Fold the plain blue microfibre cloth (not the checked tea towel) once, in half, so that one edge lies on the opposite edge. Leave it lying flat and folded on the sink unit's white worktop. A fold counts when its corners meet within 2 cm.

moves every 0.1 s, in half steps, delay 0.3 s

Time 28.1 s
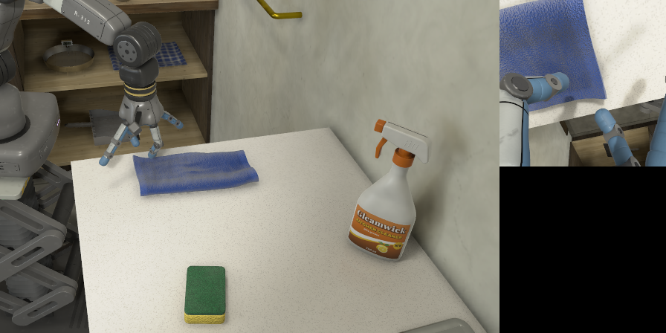C539 R456664466500600500426500568036t500475623i596500609m500525623r404500608e397585491

R497524499
R497518499
R498510501
R498502501
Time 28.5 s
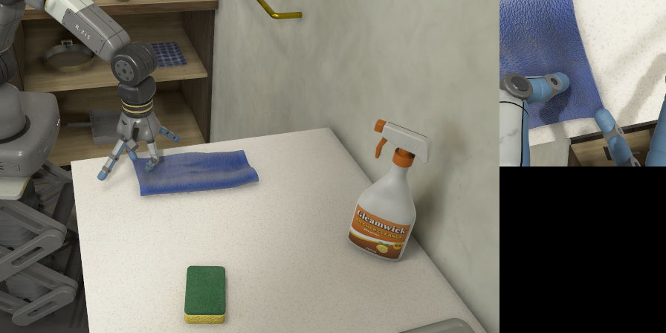C539 R455672467500600500427500568036t500475623i596500609m500525623r404500608e398586491

hold
Rt500504500i501500499m500496500
Rt500509496i499500500m500485494r502500502
Rt500519491i497500502m500472485r504500504
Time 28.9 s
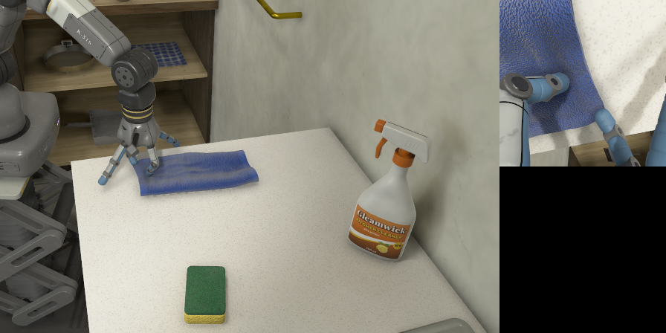C539 R455674466500600500427500568036t500476623i596500609m500525623r404500608e399586490

Rt500523486i495500504m500468478r505500504
Rt500514492i495500504m500481488r505500504
Rt500506498i496500503m500492497r505500504
Rt500502501i497500502m500497501r505500504
Rt500501501m500500502r506500504
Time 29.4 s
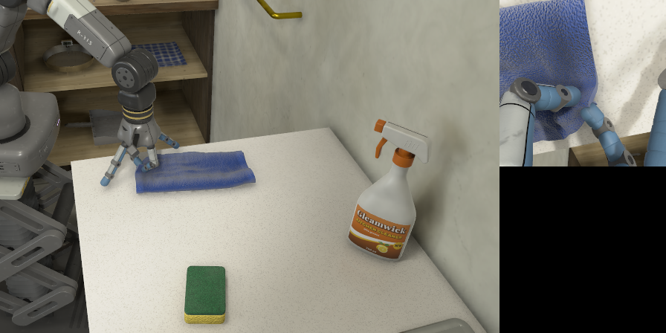C539 R455674467500600500427500568003t500490617i589500615m500506615r408500612e399586490

Rt500503501m500500503r506500504
Rt500502501m500501503r505500503
Rt500501501i504500498m500501502r504500502
Ri505500496m500501502r501500500
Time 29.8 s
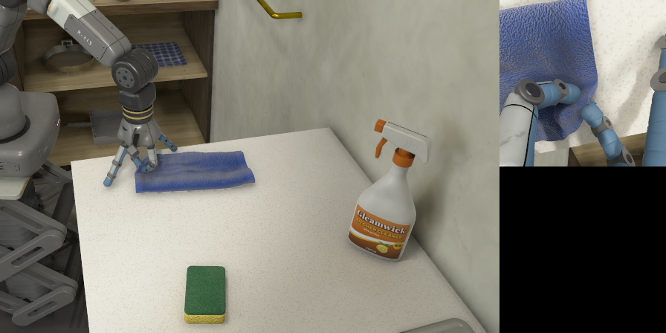C539 R455674467500600500427500568005t500488620i583500619m500506618r414500616e399586490

Rt500499501i504500497m500502501r499500499
Rt500496502i506500495m500506502r494500496
Rt500490502i508500494m500511502r489500493
Rt500488502i509500493m500514502r488500491
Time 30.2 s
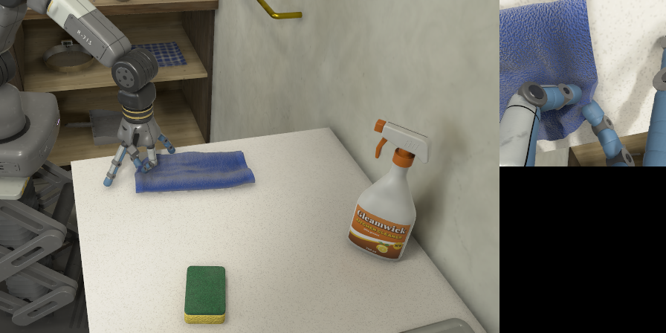C539 R455674467500600500427500568006t500489621i586500617m500509621r418500618e399586490

Rt500488501m500513501
Rt500490501m500511501
Rt500492501m500508501r498500498
Rt500494501m500506501r498500498
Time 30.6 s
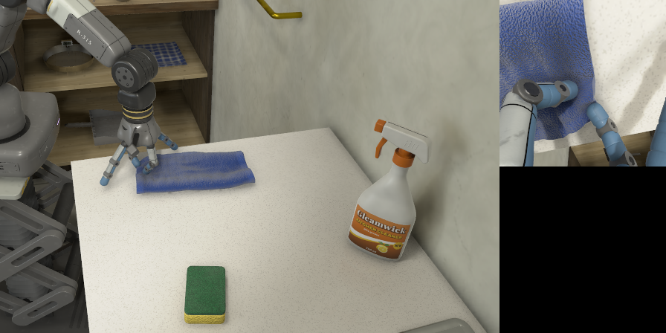C539 R455674467500600500427500568024t500481622i594500610m500518622r406500611e399586490

Rt500499500m500501500r496500497
Rt500506498i499500501m500490497r497500498
Rt500513496i496500503m500481493r500500499
Rt500518492i494500505m500474487r503500503
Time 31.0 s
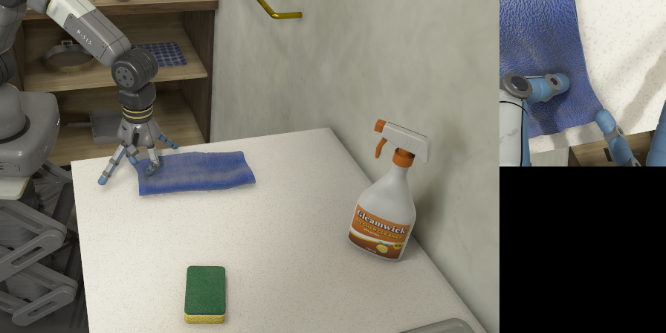C539 R455674467500600500427500568038t500475622i596500609m500526623r408500612e399586490

Rt500512495i495500504m500482491r505500504
Rt500504500i495500504m500495499r505500504
Rt500499502i495500504m500503503r505500504
Rt500498503i494500504m500504504r506500504
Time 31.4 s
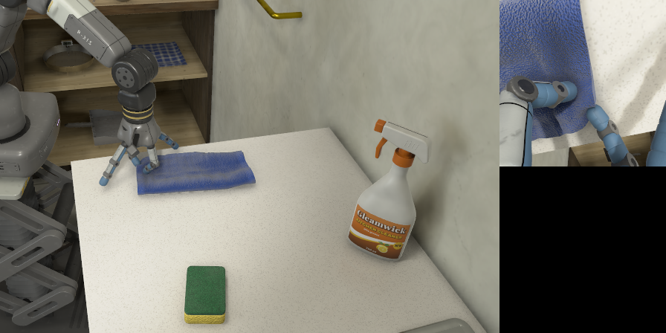C539 R455674467500600500427500568004t500489617i592500612m500507615r408500612e399586490

R497496499m500504504
R497494499t500499502i499500500m500503503r501500500
R497490499i500500499m500502502r499500499
R498478501i501500499
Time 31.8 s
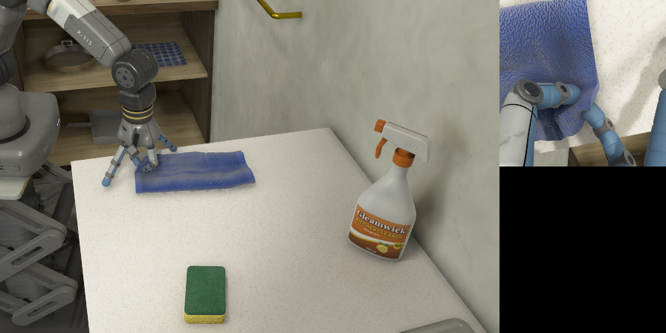C539 R455674467500600500427500568009t500488620i586500617m500510619r414500617e399586490

R500466500t500499501i503500498m500502501r497500498
R501456497t500496501i509500493m500505502r491500493
R505448496t500490501i511500492m500511502r489500492
R515436493
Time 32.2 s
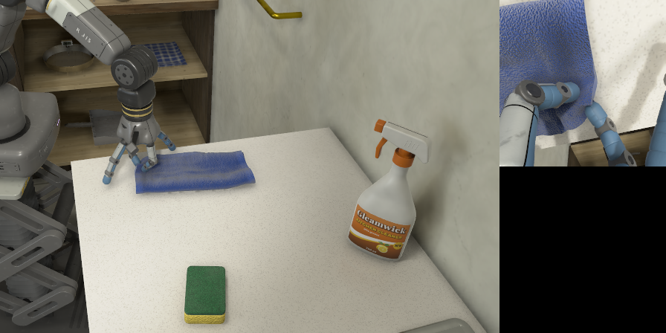C539 R455671467500600500427500568012t500487622i585500617m500512621r415500617e397585491

R519438494
R510464497
hold
R497498499
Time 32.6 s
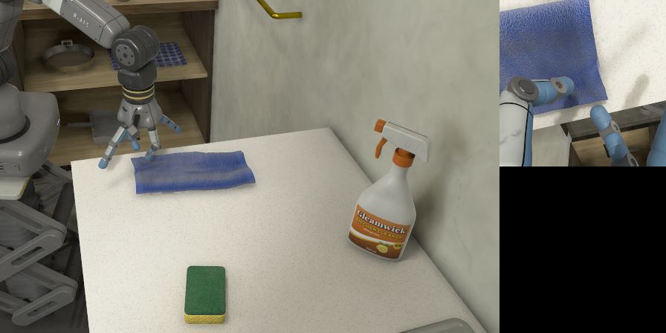C539 R457659466500600500427500568030t500478623i596500609m500522623r404500609e397585491

hold
R511496501501506497500t500498500m500502500
R550488511502528493500
R584482520500548487500t500498500
R593486521502554487500
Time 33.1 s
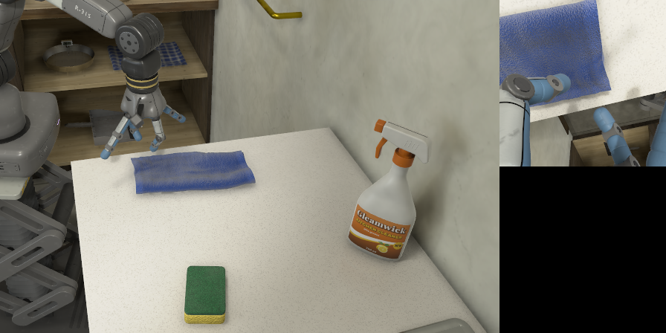C539 R459656465500600500427500568033t500477623i597500608m500524623r404500608e397585491

R586490521504552486500
R579496519504548486500
R574500516504544486500
R570506516507542487500
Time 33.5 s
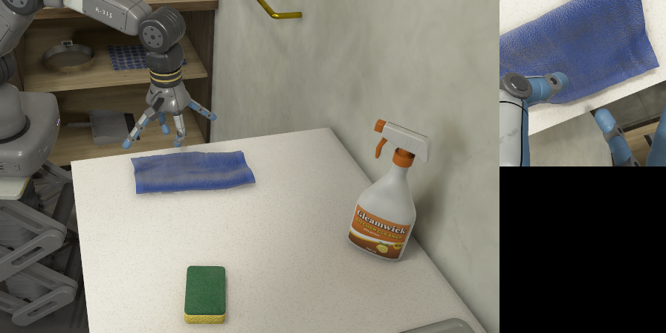C539 R476653469508600500454504589037t500475623i597500608m500525623r404500608e408593491

R566514515507540489500
R561520512507536489500
R549520510505528490500
R527510506502516493500
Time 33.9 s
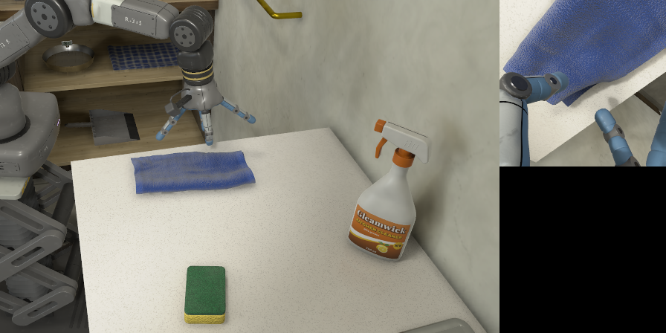C539 R493654473517599500486503599037t500474623i597500608m500525623r404500608e419605491

hold
hold
hold
hold
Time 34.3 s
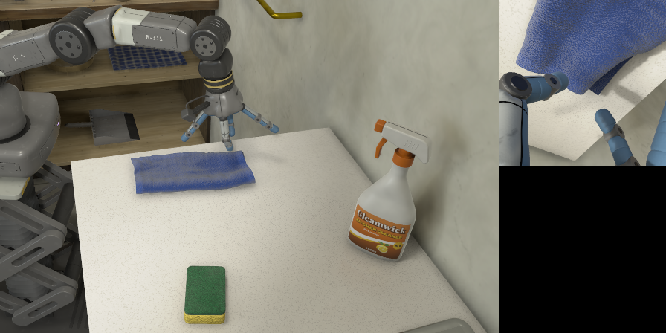C539 R502658475522598499503500600037t500474623i597500608m500525623r404500608e423613491

R498520501503500503500
R498540501506498506500
R498544501506498505500
R498536501503500503500
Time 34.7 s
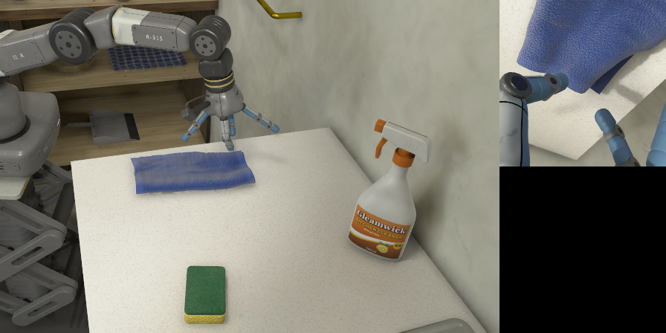C539 R502658475522598499503500600037t500474623i597500608m500525623r404500608e424614491

R497526499503500503500
R497520499t500505500m500494500
R499510496
Rm500494499
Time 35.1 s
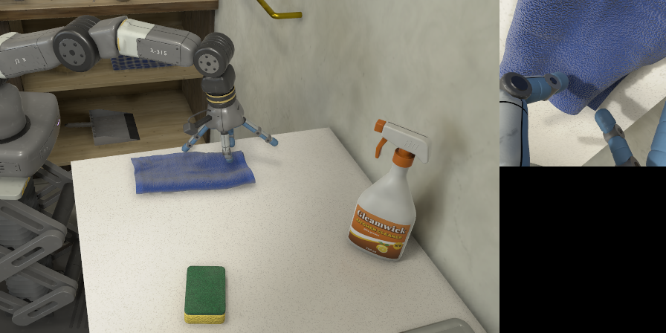C539 R502668476518598503503496600037t500474623i597500608m500525623r404500608e426619490

R496496495t500505500m500494499
Rm500494500
R496496495t500505500
R498494494499500498500t500505500m500495500
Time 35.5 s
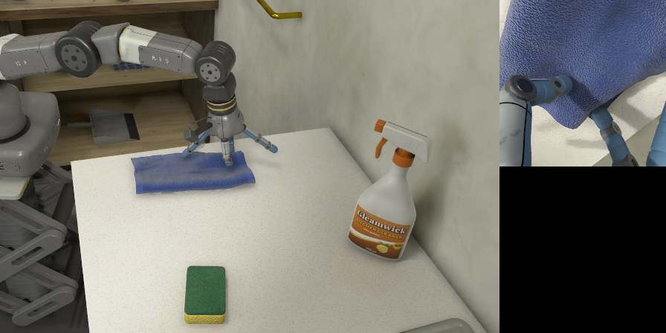C539 R502670475518598504502496600027t500479623i596500608m500520623r404500608e426619490

R498494494t500505500m500494500
R497494497t500505500m500494500
R497494497t500505500m500494500
R496494495t500505500m500494499
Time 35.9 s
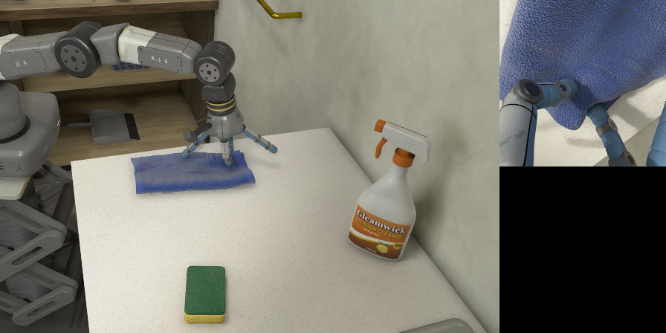C539 R502669474518598503502496600015t500485623i596500608m500514623r404500608e425619489

R496496495499500498500t500505500m500494499
R498494494t500506499m500493500
Rt500506499m500492501
R497494497501500497500t500506499m500491500
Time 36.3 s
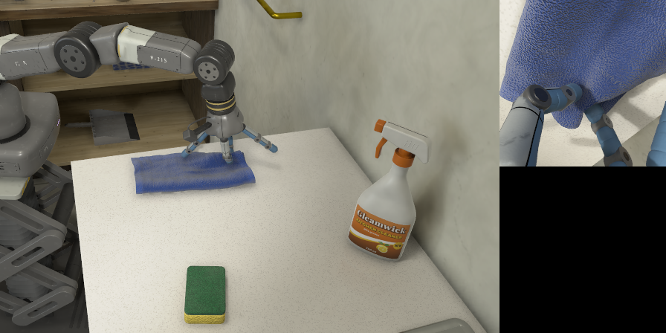C539 R502669473518598503502496600005t500490624i596500608m500509624r404500608e425618489

R497494497t500514492i499500501m500480486r501500501
R497492499504500499500t500524483i496500503m500463472r504500503
R498490501513498496500t500531475i494500505m500455458r506500505
R497486499522498491500m500454460
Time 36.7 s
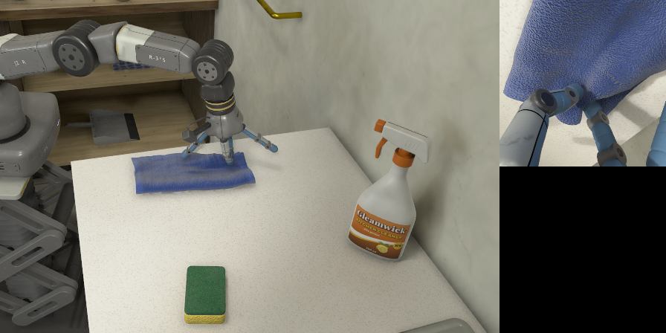C539 R502668472520598504502496600003t500491626i596500608m500507628r404500608e424617488

R495482497526498490500t500529477i495500504r505500504
R496484499527498492500i495500504m500455459r505500504
R498490501517498495500i494500504r506500504
Ri494500504r506500504
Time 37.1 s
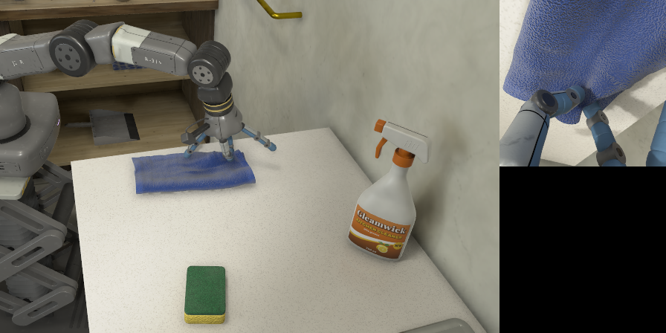C539 R502666473524596515501484599000t500493624i591500613m500507627r409500613e423617485

hold
Ri495500503r505500503
hold
hold
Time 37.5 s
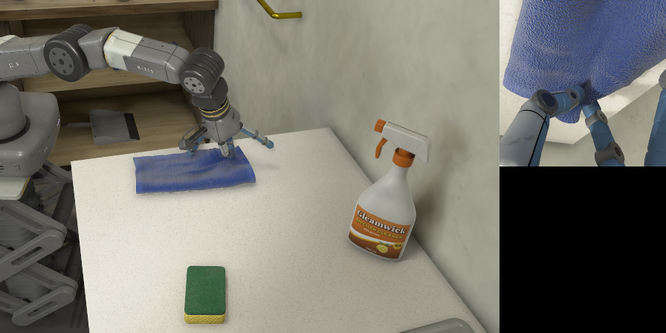C539 R502664473527593525499474597000t500493624i585500618m500506627r415500618e423618483

R499500503525498492500i498500501r502500501
R499500504543496484500m500456460
R500500500532496488500t500519485i503500498m500468474r497500498
R499496503513498496500t500497496i510500494m500493490r490500494
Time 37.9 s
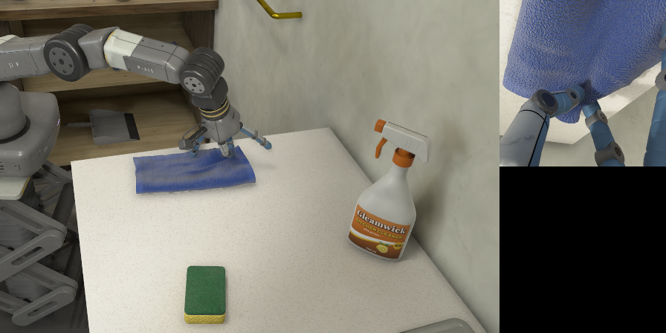C539 R502664473527592527499472596000t500493624i581500620m500506627r419500620e423619481

R498496507t500481499i514500490m500518496r486500490
R498496507t500478500i512500491m500523496r488500491
R497496505t500479501i507500494m500525498r493500494
R497496503t500492500i506500495m500513500r494500495
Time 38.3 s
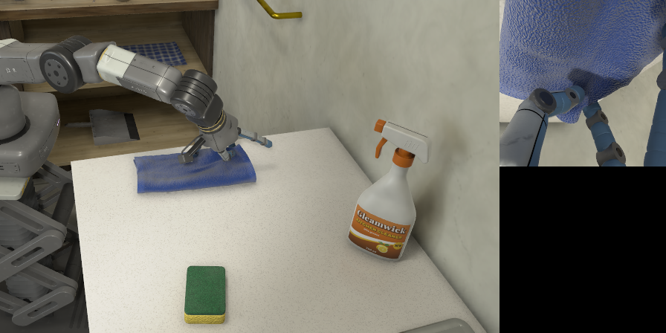C539 R502664474532583545495454589002t500491622i586500617m500507625r414500617e422621478

R497496505t500500501i503500497m500504501r497500497
Rt500503500i503500497m500499501r497500497
R499496504499500503500t500502500
R499496504i501500499r499500499
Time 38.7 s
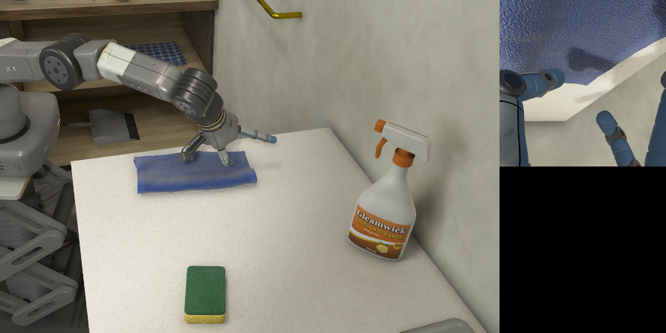C539 R502664475532583545495454589046t500470623i594500610m500529622r406500610e422620478

R498498507
R497496505
R497494505
R497494505
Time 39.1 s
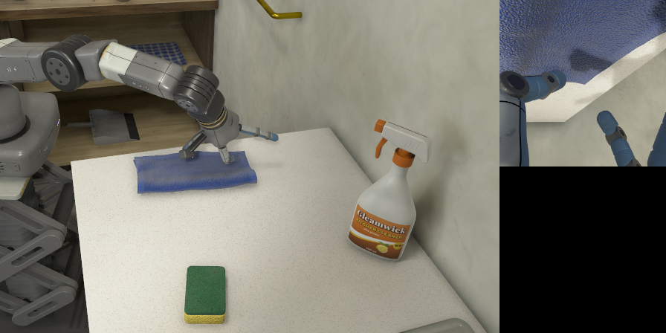C539 R503664476531584544496455589042t500472623i596500608m500528623r404500608e422621479

R498486507492500502500
R498474507484502503500
R495468506477502505500
R490466503471504507500
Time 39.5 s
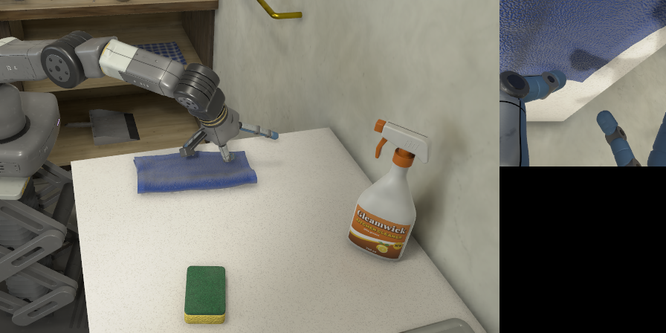C539 R503663478531584544496455589042t500472623i596500608m500528623r404500608e422619480

R485464499462504512500
R480464496456504514500
R487476498471504509500
R494490500490502503500
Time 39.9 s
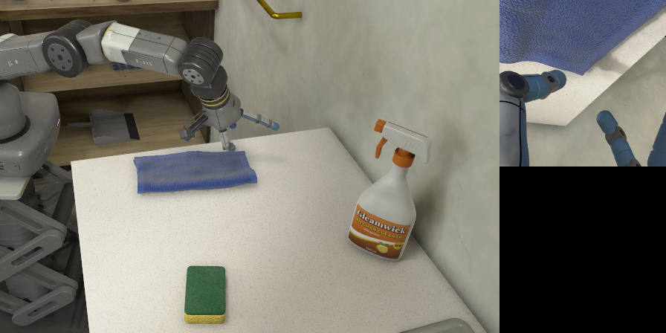C539 R502656478527593526499473596042t500472623i596500608m500528623r404500608e422614486

hold
R497498499
hold
R499498496497496499500
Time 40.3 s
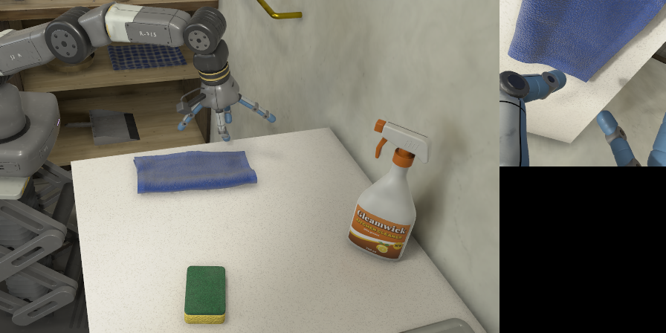C539 R500653477522597509502490599042t500472623i596500608m500528623r404500608e422612489

R506498486487476493500
R515500474477454486500
R518500469472446486500
R518500471472446486500
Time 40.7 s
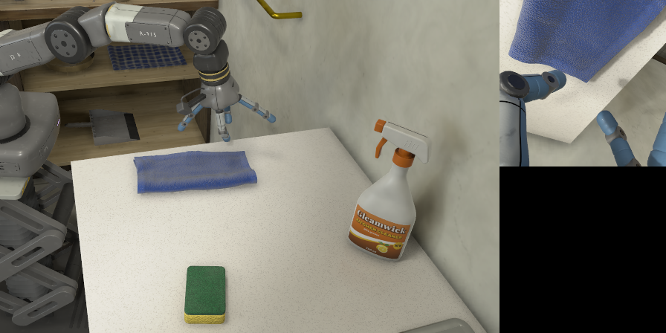C539 R500653477523597508498492600042t500472623i596500608m500528623r404500608e422612489

R518502471473452488500
R517502474474456490500
R517504474475460493500
R516504476477464493500
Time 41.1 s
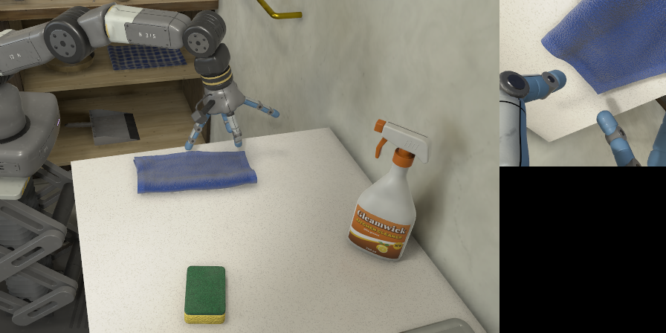C539 R504653470531595500460513591042t500472623i596500608m500528623r404500608e422611489

R516506476479470494500
R512506479482474495500
R513508481486480494500
R513508481487484493500
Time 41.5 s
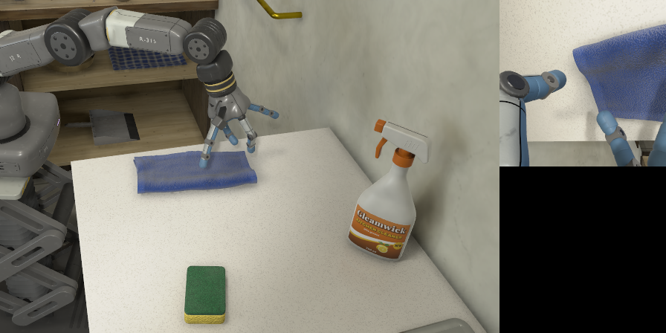C539 R509655465538592492438531572042t500472623i596500608m500528623r404500608e422613488

R512510484490488495500
R512510486492494496500
R510516486496498495500
R510522486
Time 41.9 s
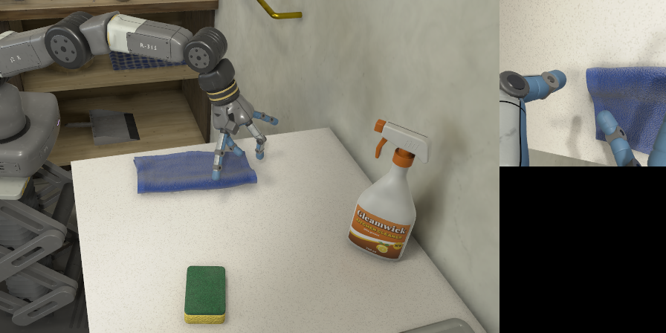C539 R512657461542590488429541558042t500472623i596500608m500528623r404500608e423614487

R507524489499500496500
R505524494
R501520497
R499518498
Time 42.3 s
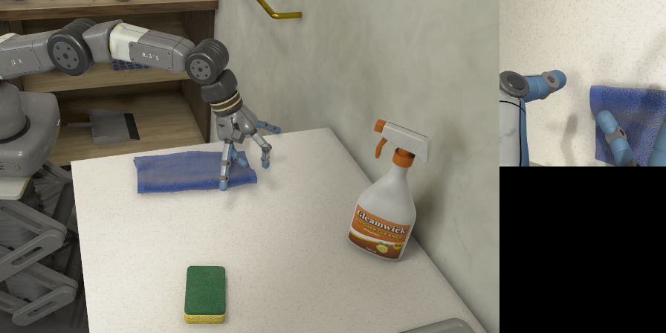C539 R515661458545588487429544555042t500472623i596500608m500528623r404500608e424618486

R499516498
R499514498
R497512499501500502500
R497508499501500504500
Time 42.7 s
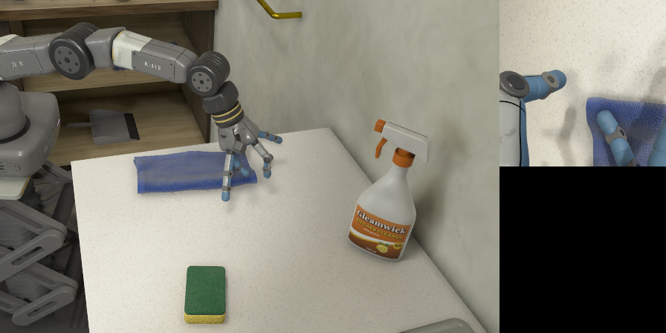C539 R516666457546588487430545555042t500472623i596500608m500528623r404500608e424619486

hold
hold
R496496501
hold
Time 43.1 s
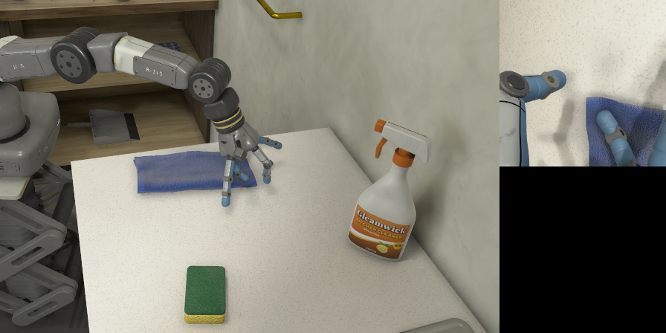C539 R516669457544589487429543555042t500472623i596500608m500528623r404500608e425622485

hold
R498484501499500498500
R497468499499500496500
R494452500499500496500
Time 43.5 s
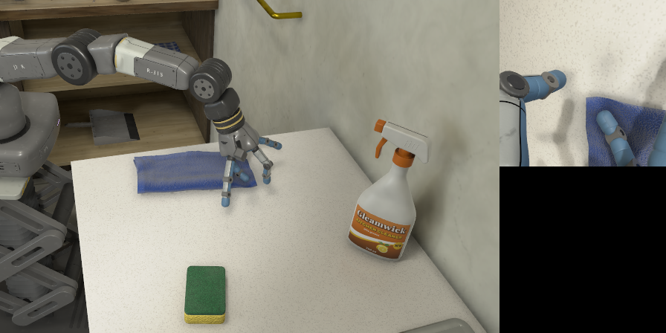C539 R516669457544589487429544555042t500472623i596500608m500528623r404500608e425621485

R488442502t500494500m500507500
R482436504t500482500m500518500
R475436506501500502500t500471500m500529500
R463440510502504506500t500465500m500536500
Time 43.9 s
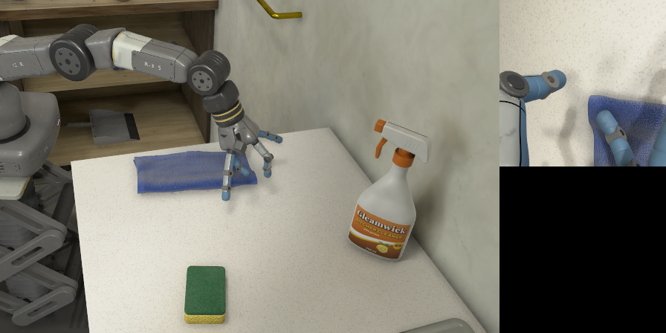C539 R515661457546588486430545555043t500472623i596500608m500528623r404500608e424617486

R454446515506506511500t500475500m500529499
R444450522512510517500t500486500m500518499
R434452529514514523500t500494499
R421454536515518529500
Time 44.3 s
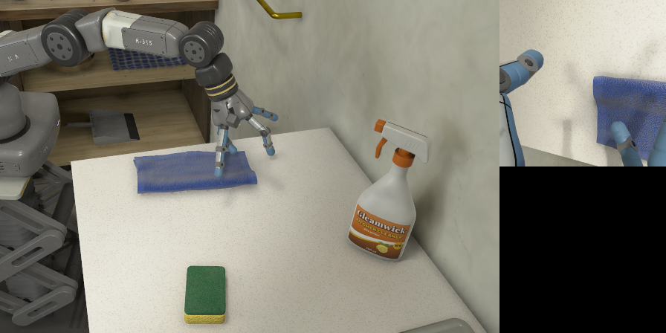C539 R509648459543589486430543557110t500438624i596500608m500561624r404500608e420608487

R408458540518522536500t500498499
R397464545518526543500
R399470545518526543500t500499500
R432482530512516530500
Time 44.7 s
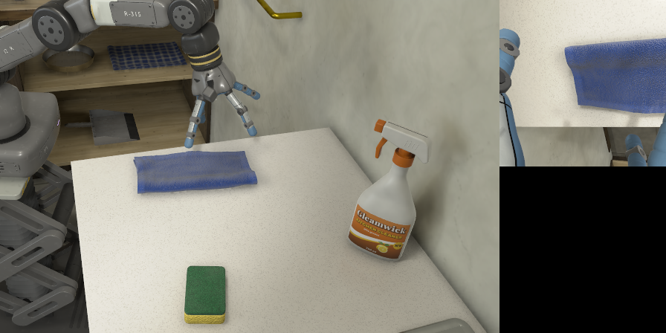C539 R494639465525596492431523569126t500428623i596500608m500573623r404500608e417604489

R472494511
hold
hold
hold
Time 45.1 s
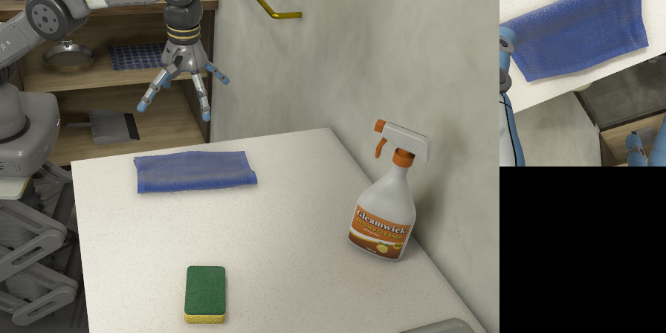C539 R477634473501600500439501579126t500427623i596500608m500573623r404500608e415601490

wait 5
R498498501500502500500
hold
R497498499
hold
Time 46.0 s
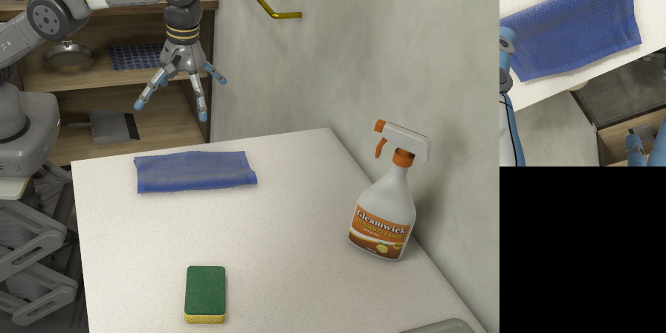C539 R477634473500600500439500579126t500427623i596500608m500573623r404500608e416601490

hold
hold
hold
hold
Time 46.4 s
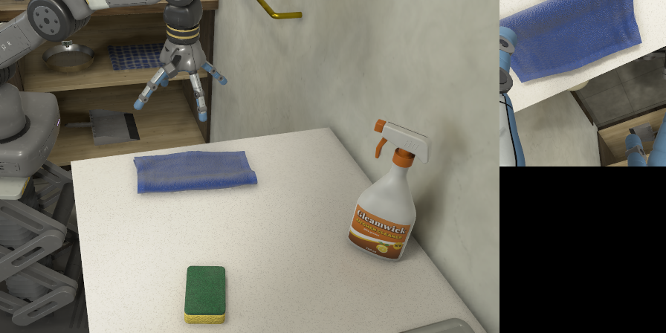C539 R477634473500600500440500580126t500427623i596500608m500573623r404500608e416601490

hold
hold
hold
hold
